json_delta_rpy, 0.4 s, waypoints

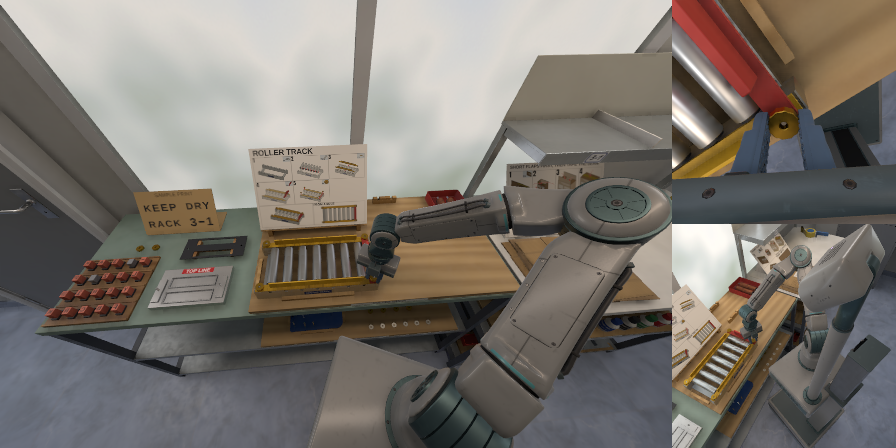R 369 169 95, 0 1 -100, -14 -99 -1, 24. Base. Head 18 48. Camera -2 174 735, 64 21 -74, 31 -95 0

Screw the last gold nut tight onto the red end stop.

{"arm": {"position": {"x": 0.9, "y": -1.3, "z": -1.2}, "rotation": {"roll": -0.8, "pitch": 0.1, "yaw": -54.3}, "grip": 0.17}}
